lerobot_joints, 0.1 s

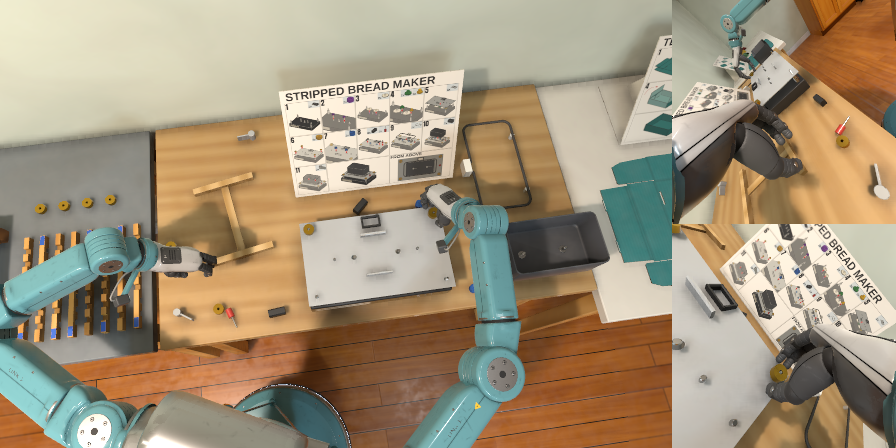R joints 98 34 -77 54 94 -62 -23, 705 -245 104, 0 0 -100, 77 63 0, 34, tips 15 22 124, 23 71 126, 6 71 126. L joints 99 78 -76 127 106 -63 -17, 420 243 142, 0 0 -100, -44 90 0, 34, tips 16 -22 125, 24 -71 126, 6 -71 125. Torso joints 212. Base. Camera 268 -124 1195, 31 8 -95, 26 -97 0
{"right_j1.pos": 97.7, "right_j2.pos": 33.9, "right_j3.pos": -76.6, "right_j4.pos": 53.6, "right_j5.pos": 94.2, "right_j6.pos": -61.8, "right_j7.pos": -23.4, "right_grip.pos": 36, "right_thumb_x.pos": 15.0, "right_thumb_y.pos": 22.2, "right_thumb_z.pos": 124.0, "right_index_x.pos": 23.3, "right_index_y.pos": 71.5, "right_index_z.pos": 125.6, "right_middle_x.pos": 6.4, "right_middle_y.pos": 71.4, "right_middle_z.pos": 125.6, "left_j1.pos": 99.1, "left_j2.pos": 78.5, "left_j3.pos": -76.0, "left_j4.pos": 126.9, "left_j5.pos": 105.9, "left_j6.pos": -63.3, "left_j7.pos": -16.7, "left_grip.pos": 35, "left_thumb_x.pos": 15.5, "left_thumb_y.pos": -22.5, "left_thumb_z.pos": 124.6, "left_index_x.pos": 24.0, "left_index_y.pos": -71.2, "left_index_z.pos": 125.6, "left_middle_x.pos": 6.5, "left_middle_y.pos": -71.3, "left_middle_z.pos": 125.4, "t1.pos": 211.6, "forward.pos": 0.0, "left.pos": 0.0, "turn_left.pos": 0.0}

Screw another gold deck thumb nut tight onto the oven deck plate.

{"right_j1.pos": 97.9, "right_j2.pos": 33.0, "right_j3.pos": -76.4, "right_j4.pos": 51.9, "right_j5.pos": 94.8, "right_j6.pos": -62.6, "right_j7.pos": -24.7, "right_grip.pos": 26, "right_thumb_x.pos": 15.0, "right_thumb_y.pos": 26.2, "right_thumb_z.pos": 125.0, "right_index_x.pos": 23.3, "right_index_y.pos": 65.5, "right_index_z.pos": 125.6, "right_middle_x.pos": 6.4, "right_middle_y.pos": 65.4, "right_middle_z.pos": 125.6, "left_j1.pos": 99.1, "left_j2.pos": 78.5, "left_j3.pos": -76.0, "left_j4.pos": 126.8, "left_j5.pos": 105.9, "left_j6.pos": -63.3, "left_j7.pos": -16.8, "left_grip.pos": 35, "left_thumb_x.pos": 15.3, "left_thumb_y.pos": -22.2, "left_thumb_z.pos": 124.5, "left_index_x.pos": 24.2, "left_index_y.pos": -70.9, "left_index_z.pos": 125.6, "left_middle_x.pos": 6.6, "left_middle_y.pos": -71.9, "left_middle_z.pos": 125.6, "t1.pos": 211.6, "forward.pos": 0.1, "left.pos": 0.0, "turn_left.pos": 0.0}
